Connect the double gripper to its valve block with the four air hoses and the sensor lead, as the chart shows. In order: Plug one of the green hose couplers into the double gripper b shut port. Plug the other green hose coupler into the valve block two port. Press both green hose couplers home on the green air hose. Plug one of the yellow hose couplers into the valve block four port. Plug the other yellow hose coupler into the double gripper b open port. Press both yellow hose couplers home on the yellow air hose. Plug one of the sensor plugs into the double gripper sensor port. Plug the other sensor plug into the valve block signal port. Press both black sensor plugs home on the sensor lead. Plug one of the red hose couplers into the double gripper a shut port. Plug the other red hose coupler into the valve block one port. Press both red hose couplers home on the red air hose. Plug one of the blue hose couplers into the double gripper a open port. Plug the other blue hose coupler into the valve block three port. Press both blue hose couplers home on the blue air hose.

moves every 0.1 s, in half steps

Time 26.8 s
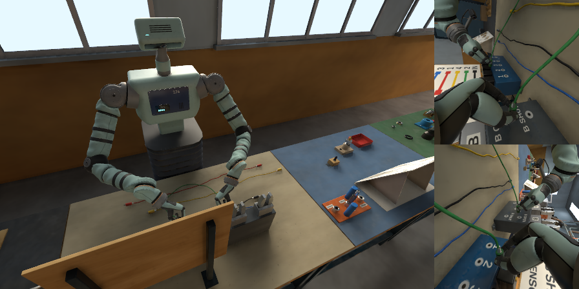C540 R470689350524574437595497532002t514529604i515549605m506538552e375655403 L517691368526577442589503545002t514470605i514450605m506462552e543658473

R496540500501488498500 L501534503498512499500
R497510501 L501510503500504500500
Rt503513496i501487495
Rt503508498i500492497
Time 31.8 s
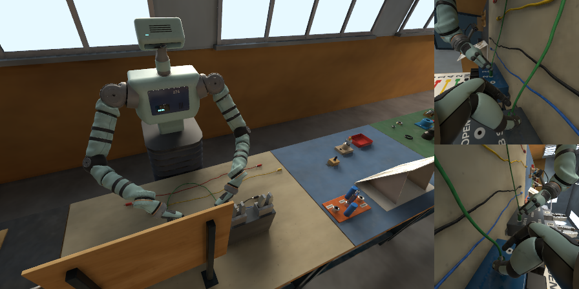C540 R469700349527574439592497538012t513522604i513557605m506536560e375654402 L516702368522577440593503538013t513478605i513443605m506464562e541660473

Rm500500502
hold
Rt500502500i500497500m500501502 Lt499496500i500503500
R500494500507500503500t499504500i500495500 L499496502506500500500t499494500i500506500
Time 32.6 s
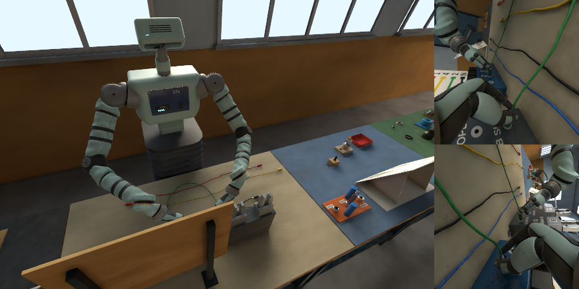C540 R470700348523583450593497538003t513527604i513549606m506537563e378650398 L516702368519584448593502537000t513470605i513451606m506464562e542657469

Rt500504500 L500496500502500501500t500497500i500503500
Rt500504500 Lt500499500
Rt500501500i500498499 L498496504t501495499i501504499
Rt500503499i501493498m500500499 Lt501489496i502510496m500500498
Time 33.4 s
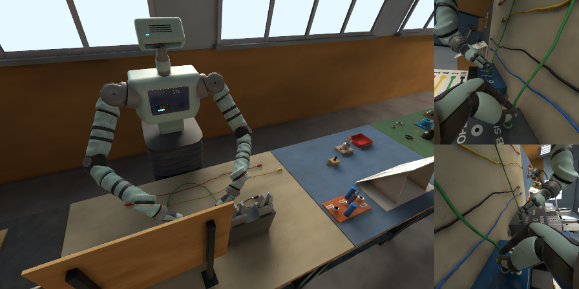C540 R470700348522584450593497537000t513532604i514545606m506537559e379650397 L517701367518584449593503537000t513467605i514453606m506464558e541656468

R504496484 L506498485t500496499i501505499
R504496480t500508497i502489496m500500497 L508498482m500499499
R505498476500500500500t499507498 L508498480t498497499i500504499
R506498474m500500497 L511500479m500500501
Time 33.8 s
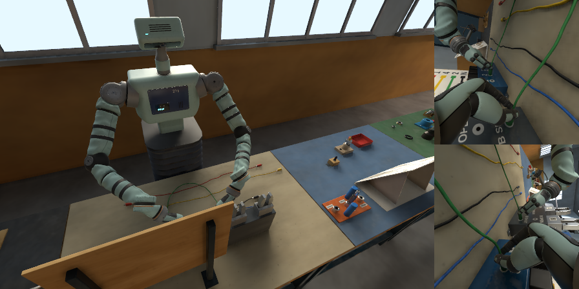C540 R471700347523584451592498538000t516531604i514545606m506537556e381649396 L517701366518584449593503537000t516468605i514453606m506463557e541655465

R508500471t498508497 L512502475i500503499m500500502
Rm500500498 Lm500500503
Ri501490496m500500498
Lt496497499i499503499
Rt498510497i501488495m500501499
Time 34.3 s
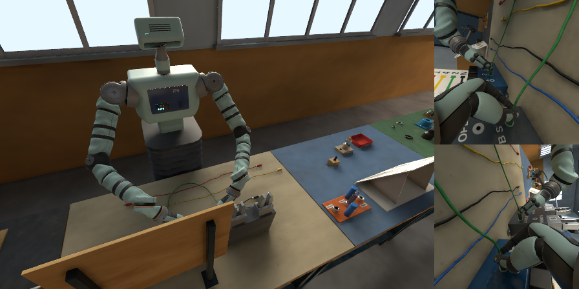C540 R471700347523584451592497538000t517531604i515545606m506537553e382649396 L517701366518584449593502537000t517469605i515453606m506463560e540655464

R504500476 Lm500500501
R502500484t497506498i500493497m500500502 L508502486t496500500i499499500
R499500491t496497500i499505500m500499506 L504502495t496506500i498494500m500500502
R496500500t496490501i498512500m500500506 L501500503t496510499i498490499
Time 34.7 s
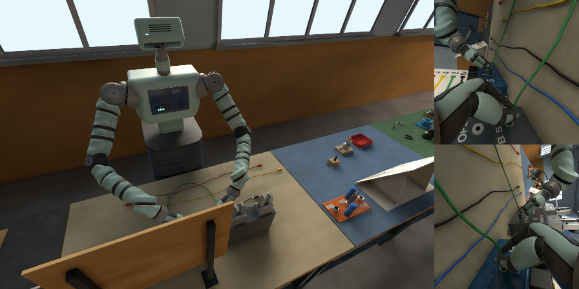C540 R471700347522584451593498538000t515530604i514547605m506537557e381649396 L517701366518584449593502537002t515471605i514451606m506463561e541655465

R492500508t497489501i498513500m500500505 L498500510t497510499i499489499
R494498510i498512500m499500505 L495498511t498507499i499491499
R495494511t499496500i499506500m499500502 L495494511t500503500i500497500
R495488511t500499500i500501500m500500502 L495488513
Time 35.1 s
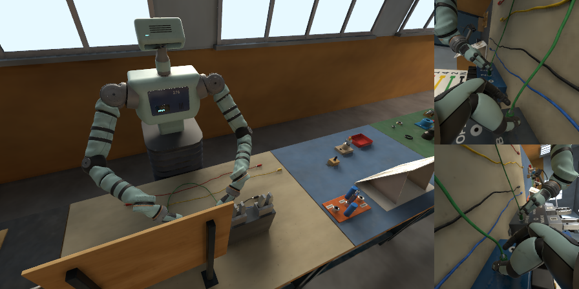C540 R470700348522584450593497538015t513520605i513560605m505537561e378649397 L517702367519584449593502538015t513479604i513441605m506463562e542656468

R497482512i500499500 L495482511
R497470512i500498500 L495470511
R494460515500502500500 L496458516500498500500
R491460522499514502500 L492448536501484498500
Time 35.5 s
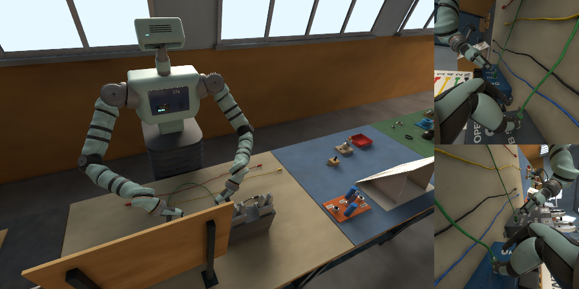C540 R468694351521584450594498535015t513520605i513558605m506537562e375648397 L516694371520584449592502540015t513480604i513442605m506463562e544655470

R492464529497526501500 L492444557499472497500e508516553
R488468534496532500500 L518462568497466497500
R486472533497532503500 L548484567498464495500
R482482529497532503500 L566496566498464495500
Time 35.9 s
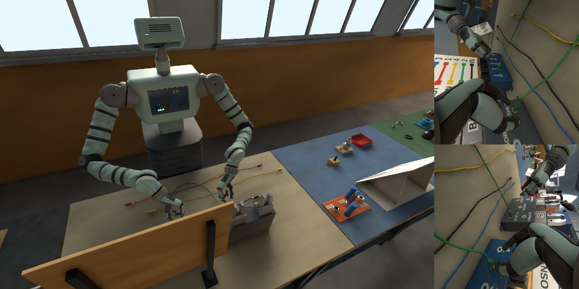C540 R466688357509583445599500516014t513520605i513558605m506537562e371652401 L520688384533583454581500559015t513479604i513442605m506463562e547659485

R479490526496534500500 L576502563500464496500
R472496525497534501500 L576504563500464494500
R468502526497534503500 L573502565499464493500e491514570
R465504527495534502500 L572502566499464493500e487512568
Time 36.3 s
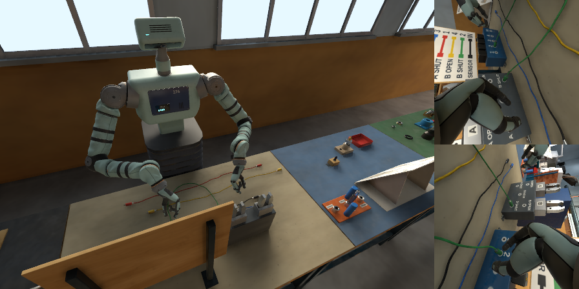C540 R458688363491581442599501486014t513520605i513558605m506537562e370660411 L539689400549580466559498581015t513479604i513442605m506463562e547661501

R465504527497532503500 L574502567499464493500e487508564
R465504527497532503500 L575502565499464493500e485506559
R466504525497534503500 L576504563500464496500e482504553
R466506525497534503500 L576504563500462496500
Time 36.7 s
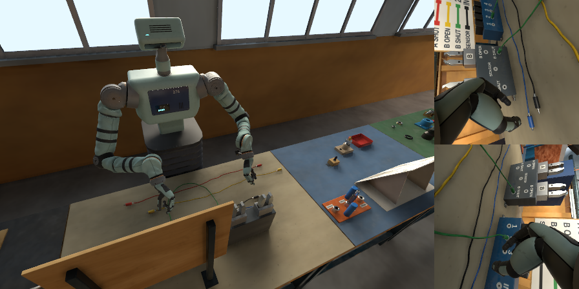C540 R450688368476580445592501462014t513520605i513558605m506537562e371668421 L556689414559578480535498594015t513479604i513442605m506463562e544662515

R466506525497534503500 L575502565499462493500
R465504527496534505500 L575502565499464491500
R465506527496532505500 L573504565500464494500
R468508526497532503500 L575504565500464494500
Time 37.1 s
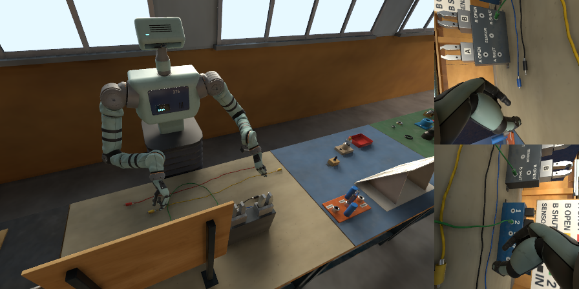C540 R442690374461577450580502440014t513520605i513558605m506537562e374674433 L573690429565576497508498600015t513479604i513442605m506463562e540662524

R469508522497532503500 L576502563500464494500
R472514521497532503500 L574508563500462494500
R475520518497534503500 L570516561500464494500
R479526513497534503500 L560524553500468494500
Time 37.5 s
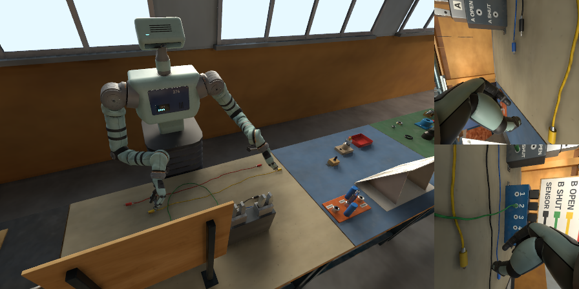C540 R436694378448576460561501421014t513520605i513558605m506537562e379677444 L589693443567573514481498598015t513479604i513442605m506463562e536663529

R483534510497532503500e524506525 L553534545500470496500
R485538509497532503500e526504521 L548542541500470496500
R486536507497530503500 L541544536500474496500
R490520504499518502500 L523528523500484496500
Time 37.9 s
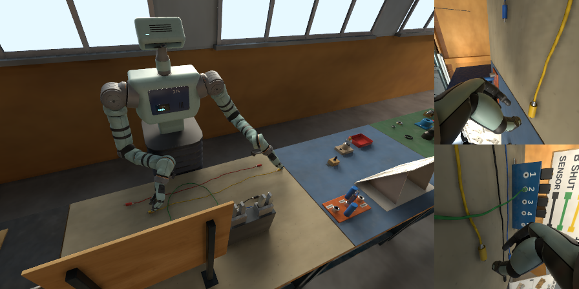C540 R433702380439574472542500409014t513520605i513558605m506537562e385678449 L599702452565572526462500593015t513479604i513442605m506463562e532666528

R495504502500506500500 L506508507501494498500
L497498501
hold
hold
hold
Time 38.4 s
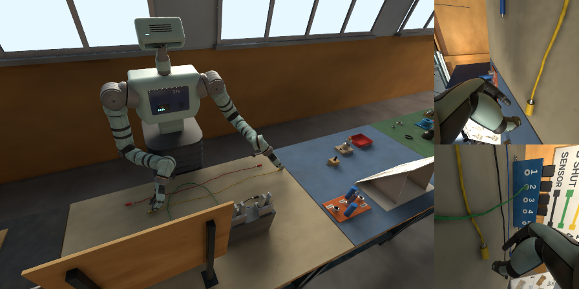C540 R432702381438574472541500409014t513520605i513558605m506537562e386678450 L600702452564571528461500592015t513479604i513442605m506463562e531667527

hold
R498498499 L499496497
hold
hold
hold
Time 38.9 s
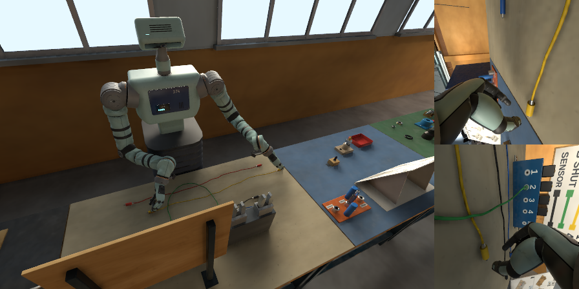C540 R432702380438574472541500409014t513520605i513558605m506537562e386678450 L600702452564571528461500592015t513479604i513442605m506463562e531667527

R498514499500502500500 L495514502
R500530500 L494530504500498500500
R500528500501502498500 L495528502
R498522499 L497520501
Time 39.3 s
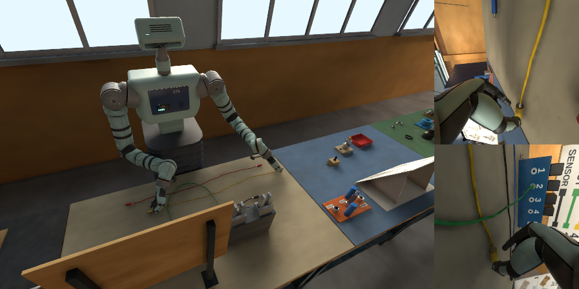C540 R433708380438574474539500408014t513520605i513558605m506537562e386678450 L599708452564571528460500592015t513479604i513442605m506463562e530668526

R497518501 L497514501
R497514501 L497512501
R497506501500500500500 L497506501
hold
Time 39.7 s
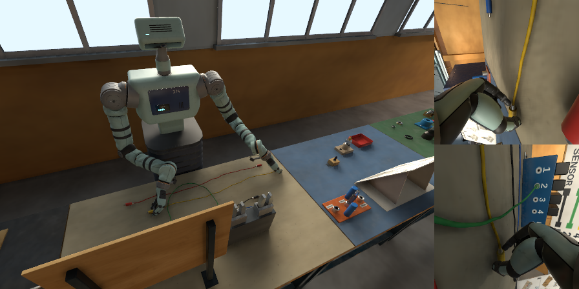C540 R432711380438574473539500408014t513520605i513558605m506537562e386678449 L599711452564571528460500592015t513479604i513442605m506463562e529668525

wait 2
Rt500506500i500495500 Lt500495500i500504500
R498498499
Ri500495500 Li500504500
Rt500505500i501494500 Lt500496500i500505500
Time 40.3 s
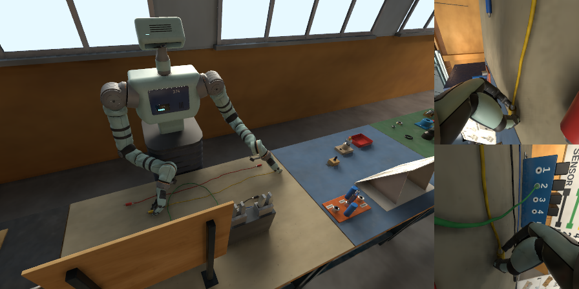C540 R433711380438574473539500408008t513525605i513554605m506537562e386678449 L599711452564571528460500592009t513476604i513445605m506463562e529668526

Rt500505500i501495500 Lt500496500
Rt500505500i501494500 Li500505500
Rt500504499i500495499 Lt500496500i501505500
Rt501510496i502490496m500500498 Lt500497499i501504499
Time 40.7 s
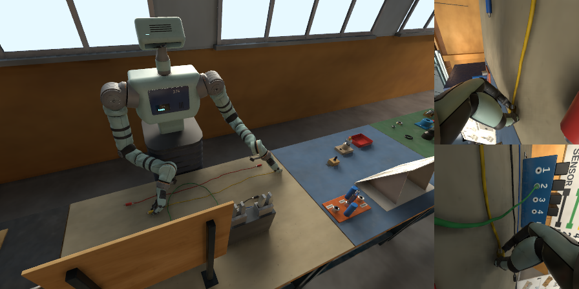C540 R433711380438574473539500408003t513528605i513551606m506537562e386678449 L599711452564571528460500592004t513473605i513449606m506463562e529668526

Rt502516494i503484493m500500497 Lt501491497i502509497m500500498
Rt501512496i502489496 Lt501485495i502515494m500500497
Rt501507498i501493498m500500497 Lt501485494i502515494
Lt501484495i502516494m500500497
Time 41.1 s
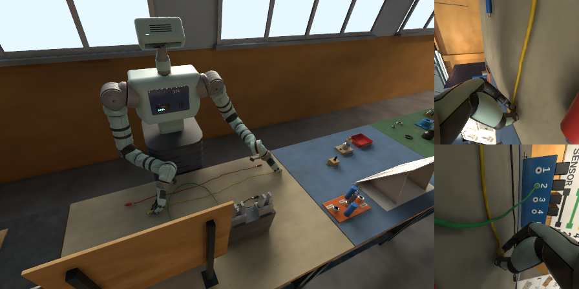C540 R433711380438574473539500408002t513528605i514550606m506537559e386678449 L599711452564571528460500592002t513471604i513450605m506463560e529668526

Rm500500497
Li503516494m500500497
Rm500500497 Lt502484494
R502488501 L494486498
